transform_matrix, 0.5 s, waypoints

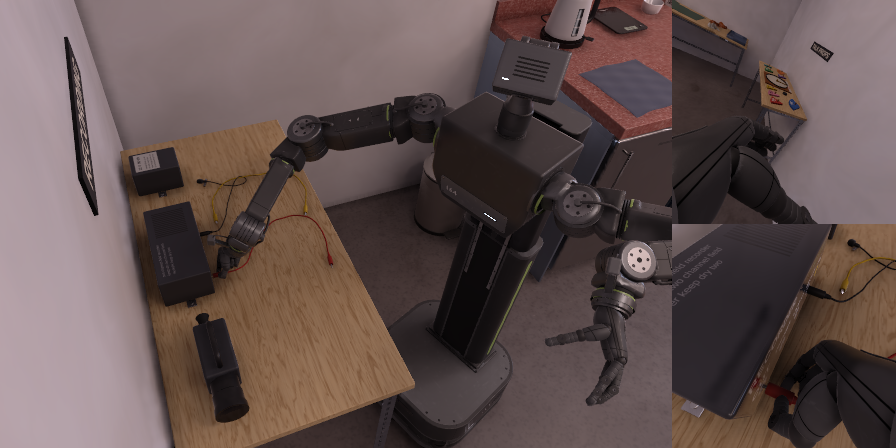R 615 -386 29, 54 20 -82, -33 -84 -42, 0, tips 14 30 90, 15 48 92, 6 37 52, -8 36 47, -19 35 42. L 434 401 425, 88 -29 -38, -25 -96 16, 81, tips 13 10 103, 18 -89 104, 3 -89 105, -11 -90 102, -24 -88 86. Base. Camera 988 441 1168, -47 -49 -73, -74 67 3
right matrix: 0.774 -0.334 0.538 0.615 -0.500 -0.843 0.197 -0.386 0.388 -0.421 -0.820 0.029; gripper: 0.000; thumb: 0.014 0.030 0.090; index: 0.015 0.048 0.092; middle: 0.006 0.037 0.052; ring: -0.008 0.036 0.047; little: -0.019 0.035 0.042
left matrix: 0.412 -0.247 0.877 0.434 0.047 -0.955 -0.291 0.401 0.910 0.162 -0.382 0.425; gripper: 0.081; thumb: 0.013 0.010 0.103; index: 0.018 -0.089 0.104; middle: 0.003 -0.089 0.105; ring: -0.011 -0.090 0.102; little: -0.024 -0.088 0.086
base: 0.000 0.000 0.000

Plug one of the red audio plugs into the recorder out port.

right matrix: 0.774 -0.330 0.540 0.628 -0.498 -0.844 0.199 -0.388 0.390 -0.423 -0.818 0.031; thumb: 0.019 0.052 0.074; index: 0.021 0.025 0.073; ring: -0.009 0.036 0.047
left matrix: 0.413 -0.247 0.877 0.436 0.045 -0.956 -0.290 0.401 0.910 0.159 -0.383 0.424
